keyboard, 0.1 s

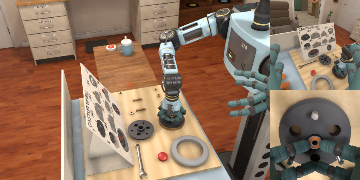R 128 901 915, 1 100 -1, 95 -1 -31, 11, tips 19 -14 109, 19 14 109, -19 6 107, -19 -6 107. L 267 496 606, -88 28 38, 37 -11 92, 112, tips 19 66 131, 19 -66 131, -19 -66 131, -19 66 131. Base. Camera 942, -3 62 79, 100 4 0

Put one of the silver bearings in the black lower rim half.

R> r2 x11
